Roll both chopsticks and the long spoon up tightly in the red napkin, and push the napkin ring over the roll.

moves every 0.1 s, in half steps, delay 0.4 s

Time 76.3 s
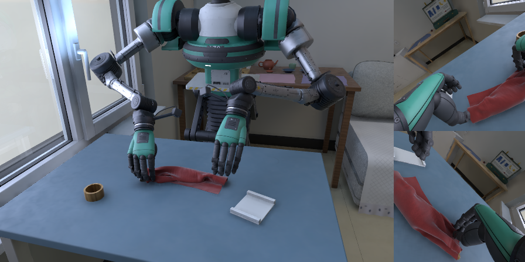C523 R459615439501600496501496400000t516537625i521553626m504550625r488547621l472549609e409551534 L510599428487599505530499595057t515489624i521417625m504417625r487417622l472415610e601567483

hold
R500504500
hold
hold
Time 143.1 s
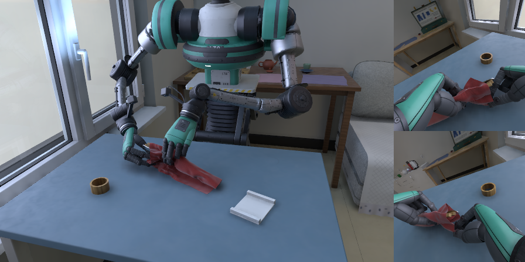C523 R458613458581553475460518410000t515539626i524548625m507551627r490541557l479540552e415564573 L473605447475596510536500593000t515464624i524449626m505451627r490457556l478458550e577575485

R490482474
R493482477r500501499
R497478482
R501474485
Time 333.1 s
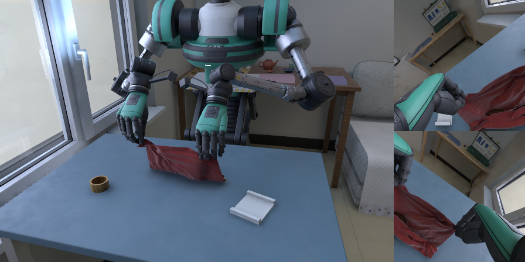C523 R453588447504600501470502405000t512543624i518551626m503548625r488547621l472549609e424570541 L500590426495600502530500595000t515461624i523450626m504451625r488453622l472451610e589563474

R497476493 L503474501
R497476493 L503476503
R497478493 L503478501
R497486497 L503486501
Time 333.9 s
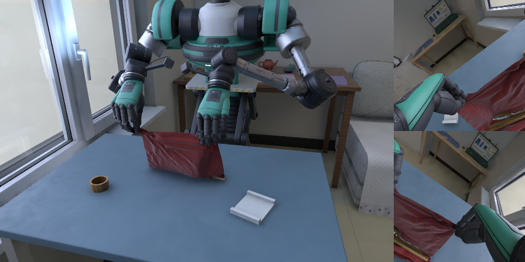C523 R452578444504600501470502405000t512543624i518551626m503548625r488547621l472549609e424568535 L501580427495600501530500595000t515461624i523450626m504451625r488453622l472451610e589561472

hold
hold
hold
hold
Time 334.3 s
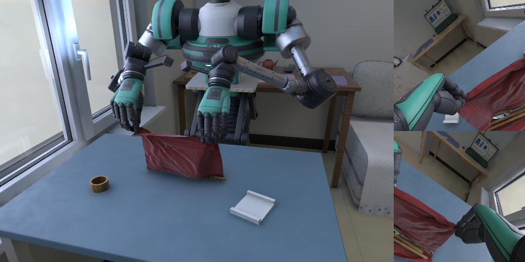C523 R452578444504600501470502405000t512543624i518551626m503548625r488547621l472549609e424568536 L501579427495600502530500595000t515461624i523450626m504451625r488453622l472451610e589561472

hold
R500502496 L499502498
R494512479 L498516484
R488522462 L495532470
R485528454 L494540462
R484528452 L492540460
R485530454 L490540463
R488534457 L490540463
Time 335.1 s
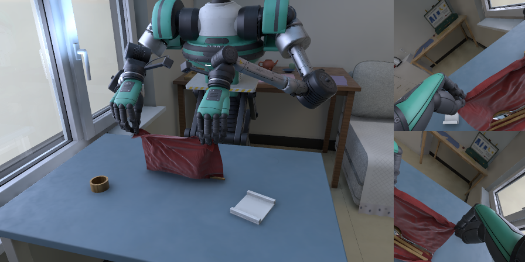C523 R451580441504600501470502405000t512543624i518551626m503548625r488547621l472549609e424568534 L501582424495600502530500595000t515461624i523450626m504451625r488453622l472451610e588561472

R487536460 L491540465
R488538462 L489540466
R488540464 L489538466
R488540464 L488536464e482496492
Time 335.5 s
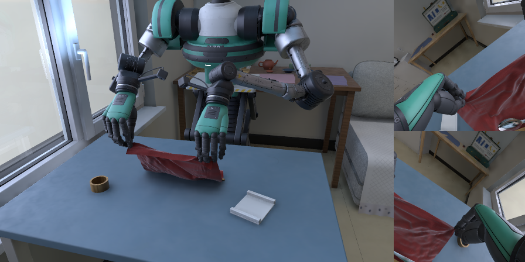C523 R448586431504600501470502405000t512543624i518551626m503548625r488547621l472549609e427568529 L499591416495600502530500595000t515461624i523450626m504451625r488453622l472451610e585562472

R487540464 L490536463
R488538464 L490536463
R488534464 L488532464
R488534464 L488526464
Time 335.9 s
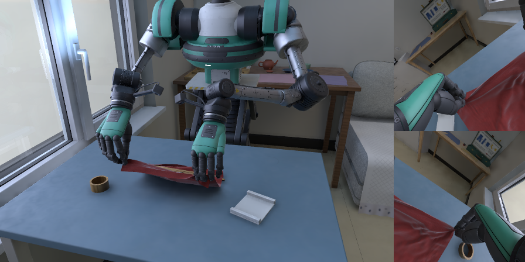C523 R445595422504600501470502404000t512543624i518551626m503548625r488547621l472549609e430567525 L496599408495600502530500595000t515461624i523450626m504451625r488453622l472451610e581562471

R486530463 L489518459
R488526462 L488514457
R486516458 L486510456
R486512456 L486508456
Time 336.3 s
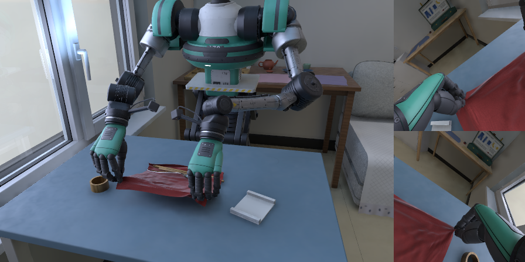C523 R443604414504600501470502404000t512543624i518551626m503548625r488547621l472549609e433566520 L494607400495600502530500595000t515461624i523450626m504451625r488453622l472451610e574561470

R485508454498502501500 L488506456
R485508454 L488508456
R485508454 L486508458
R486508456 L487510460
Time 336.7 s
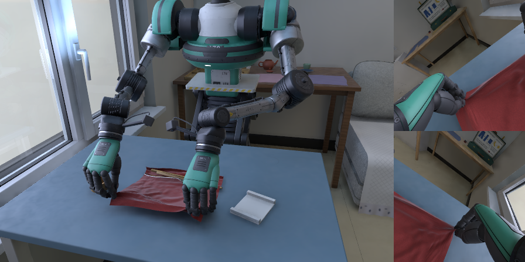C523 R440609405504600501471503404000t512543624i518551626m503548625r488547621l472549609e438562512 L491610390495600502530500595000t515461624i523450626m504451625r488453622l472451610e566558467

R486508458 L490512467
R487510464 L493514477
R492508478 L498510488
R497506493
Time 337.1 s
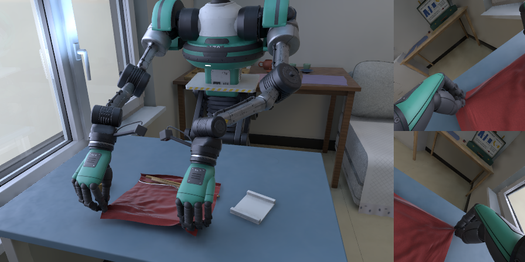C523 R437611395504600501470502405000t512543624i518551626m503548625r488547621l472549609e444553502 L488612381495600502530500595000t515461624i523450626m504451625r488453622l472451610e554551465

Re511480489
hold
hold
R498500501
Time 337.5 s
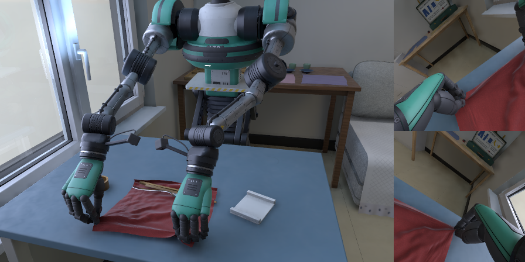C523 R435613389505600501470502405000t512543624i518551626m503548625r488547621l472549609e451541493 L486615377495600502530500595000t515461624i523450626m504451625r488453622l472451610e546546465

hold
hold
hold
hold
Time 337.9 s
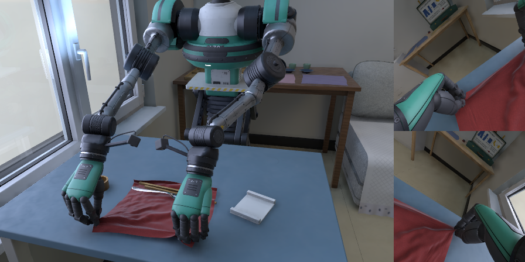C523 R435613389504600501470502405000t512543624i518551626m503548625r488547621l472549609e452539492 L486615377495600501530500595000t515461624i523450626m504451625r488453622l472451610e546546465

hold
L503498501
hold
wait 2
R500508504
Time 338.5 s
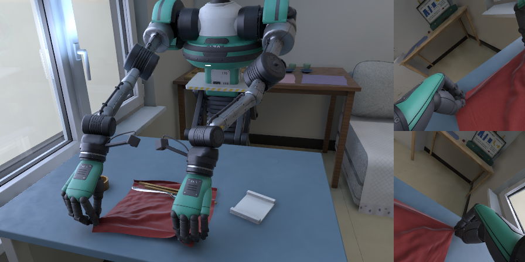C523 R435613389504600501470502405000t512543624i518551626m503548625r488547621l472549609e452539492 L487615377495600501530500595000t515461624i523450626m504451625r488453622l472451610e547546465

R501514508 L500500500
R501512508
R501504504
hold
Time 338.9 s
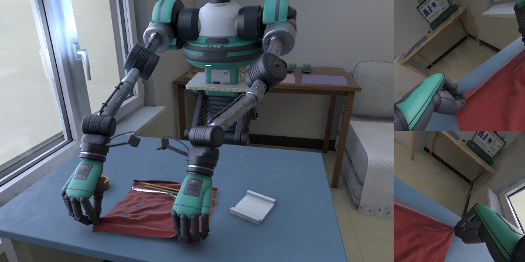C523 R435614389504600501470502405000t512543624i518551626m503548625r488547621l472549609e452540492 L487615377495600501530500595000t515461624i523450626m504451625r488453622l472451610e547546465

hold
hold
hold
Rt505519492i501486494m501498498r500501501l500501500 Lt502480492i497511495m500503498r500498500l500499500
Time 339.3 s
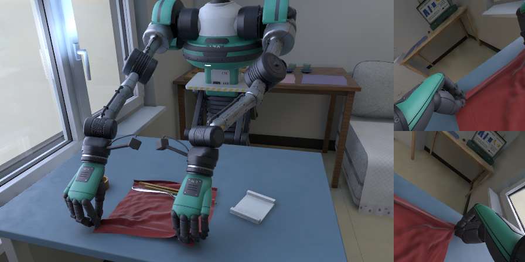C523 R435615390504600501470502405000t512543624i518551626m503548625r488547621l472549609e450543494 L487615377495600501530500595000t515461624i523450626m504451625r488453622l472451610e547546465

Rt504507497i502496498m500505500r499507501l499507501 Lt501491496i498502498m500496499r499492500l498493501
Rt503493500i502508500m500510501r500514500l499513500 Lt500504499i499491500m500489500r499486500l500487500
Rt503487501i502513501m500510501r500512500l500514500 Lt501509500i499487500m500487501r500489500l501486500
Rt502485501i502512500m500510501r501509499 Lt501512501i499488500m500489501r500491500l501490499
Rt500491500i501507499r500505500l501506499 Lt500508501i499493500m500495501r500495500l501494499
Rt500497500i501501499m500504500 Lt500502501
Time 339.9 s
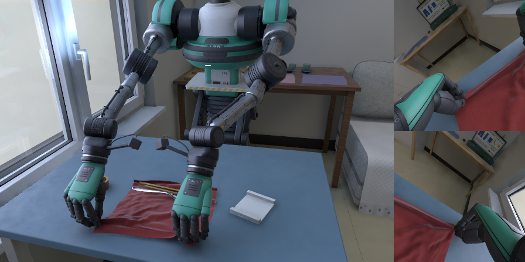C523 R435615390504600501470502405000t513543624i519553626m504551624r487551622l472552610e450543494 L487615377495600501530500595000t514460624i522448626m504448624r487449622l471447610e547546465

Li500501500r500498500
R501488504t500501500i500499500 L501488502t500499500i500501500
R504466509 L502466506
R508456522t500499500i499500500m500501500r500501500l500501500 L508454516t500501500i500499500r500499500
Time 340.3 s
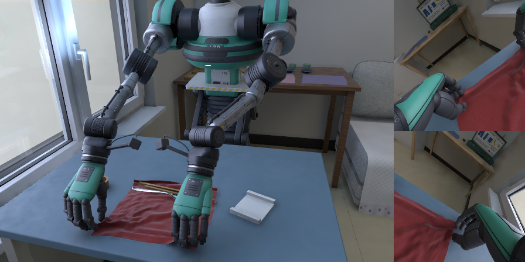C523 R435615390504600501470502405018t515530624i521564625m504562626r488562621l472565609e450543494 L487615377495600501530500595019t515470624i521436625m504436625r487438622l472435609e547546465

R519462544t500499500 L519460538t500501500i500499500
R530472563t500498500i500501500m500501500r500502500l500501500 L528472558t500502500i500498500m500499500r500498500l500499500e590544507
R536478578t500499500 L536478574i500499500e595542513
R539482586501498497500t500498500i500502500m500502500r500502500l500502500e469556576 L540482583t500502500i500498500m500498500r500498500l500498500e591538521
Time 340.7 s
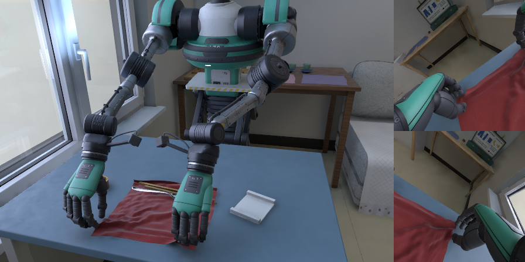C523 R435611391504600500470501405018t515530624i521563625m504563625r487563621l473566609e444550500 L487610377495600501530501595018t515469624i521437625m504436626r487436622l473434609e554549464

R539482588t500499500i500502500 L541482585e582530525
R539482588501500497500t500498500i500502500m500502500r500502500l500502500 L541484585t500502500i500498500m500498500r500498500l500498500
R539482586501500497500 L540484583
R533488571 L533486571
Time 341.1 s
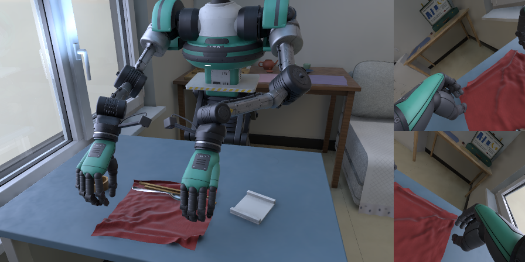C523 R441605405504600500470501405020t515529624i521564625m504564625r487565622l473567609e434563516 L494604391495600501530501595021t515471624i521435625m504436626r487434622l473433609e574558467

R519494538 L519492538
R504498511
R499500498
hold
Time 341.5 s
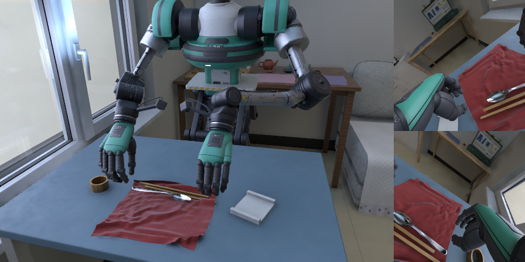C523 R450601424505600499470501405024t515527624i521566625m504566625r487567622l472569609e430570529 L502600409495600500530501595025t515473625i521433625m504434626r487432622l473431609e589563473

hold
hold
hold
R500498500
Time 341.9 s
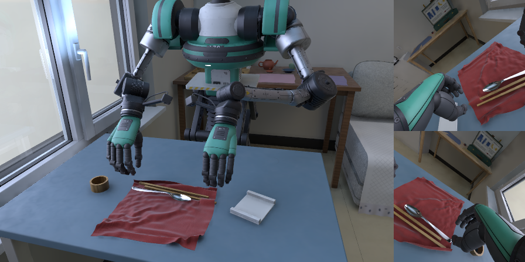C523 R451601427505600500470502405025t515527624i521566625m504567625r487567622l472569609e430570530 L504600411495600501530500595025t515473625i521433625m504433626r487432622l473431609e589563474

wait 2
R523504493501500502500t500501500i500499500m500499500r500499500l500499500 L528500494
R546510487501500504500t501505499r500497500l500498500 L556500485
R556512483501500504500t500503500i500498500m500498500r500498500 L570500480
R554512484500500504500t500505499m500498499r500497500l500498500 L568500483
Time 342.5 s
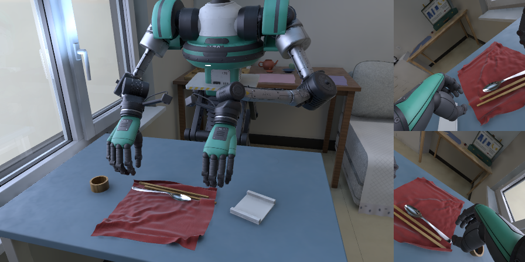C523 R451600427505600500470502405025t515527624i521566625m504567625r487567622l472569609e430570530 L504600411495600502530500595025t515473625i521433625m504433626r487432622l473431609e589563474

R548514486500500504500t501510498i500495499m500497499 L566498484e550480509
R541516489501500504500t500501500i500499500m500499500 L560498484
R533520490t501506499i500496499m500498500 L537498490
R529524491t499495502i500501501m500500501 L514500497
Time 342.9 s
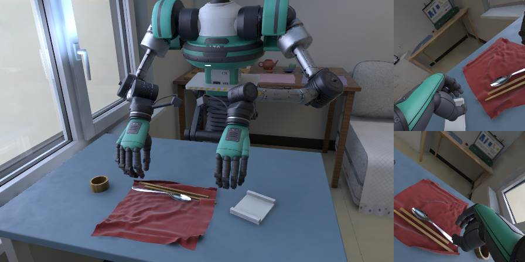C523 R460602424503600501470502405020t515530624i521565625m504565625r487565622l472567609e436571525 L515600408495600501530500595025t515473625i521433625m504433626r487432622l473431609e599561476

R522526492
R519524495t499495501
R512514498
hold
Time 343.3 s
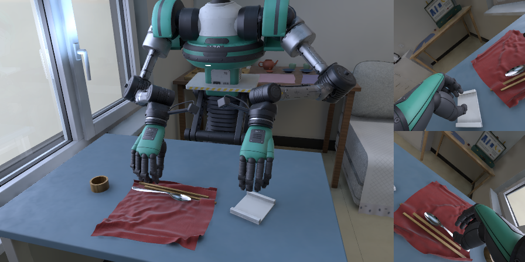C523 R469607421501600502470502405012t516535623i521562625m504563625r487563622l472566609e442572522 L526600406495600501530500595025t515473625i521433625m504433626r487432622l473431609e606558477

hold
hold
R499508498
R499516496
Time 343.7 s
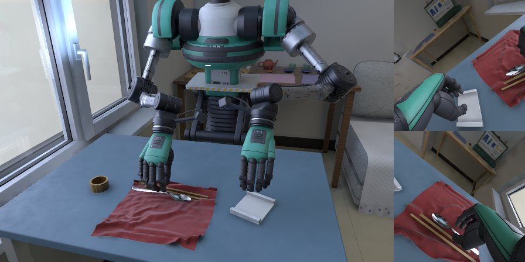C523 R472611420501600502470502405017t515531624i521563626m504563626r487563622l472566609e444572521 L526600405495600501530500595025t515473625i521433625m504433626r487432622l473431609e606558477

R498516494
R498514494
R498512494
R498510494
